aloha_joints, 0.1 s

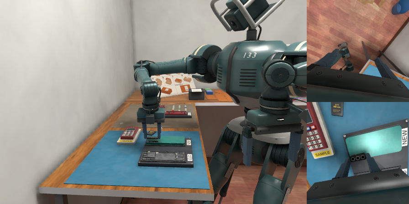R joints 84 48 -96 115 -96 90 18, 380 -207 56, -9 -12 -99, -76 64 -1, 47. L joints 98 73 -94 125 -86 92 -64, 360 298 150, 0 0 -100, 90 -43 0, 110. Torso joints 377. Base. Camera 883 583 429, -53 -81 -23, -83 55 -4
[1.707, 1.278, -1.641, 2.182, -1.508, 1.599, -1.114, 1.00, 1.458, 0.846, -1.682, 2.013, -1.682, 1.577, 0.309, 0.43, 0.377, 0.000, 0.000, 0.000]

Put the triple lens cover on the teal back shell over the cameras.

[1.707, 1.279, -1.641, 2.182, -1.508, 1.599, -1.114, 1.00, 1.444, 0.843, -1.690, 2.007, -1.697, 1.565, 0.308, 0.42, 0.377, 0.000, 0.000, 0.000]
